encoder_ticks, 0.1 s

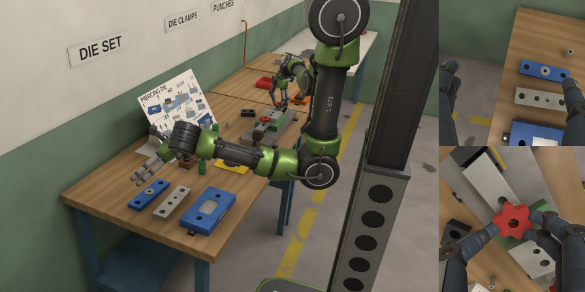R joints 65 13 77 23 -58 142, 332 -681 104, -1 1 -100, -83 56 2, 28, tips 0 -22 144, 12 26 147, -12 19 145. L joints 15 -9 114 50 -80 61, 540 232 231, 67 0 -74, 0 -100 0, 126, tips 0 75 145, 12 -74 147, -12 -74 147. Torso joints 829. Base. Camera 31 1072 869, 28 -82 -50, -94 -34 3
2791,2198,2928,2311,1387,3665,28,0,-22,144,12,26,147,-12,19,145,2219,1945,3344,2617,1138,2747,126,0,75,145,12,-74,147,-12,-74,147,829,0,0,2048

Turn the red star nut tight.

2758,2182,2949,2123,1464,3979,13,0,-11,141,12,11,143,-12,15,144,2219,1945,3345,2617,1138,2747,126,0,75,145,12,-74,147,-12,-74,147,829,0,0,2048
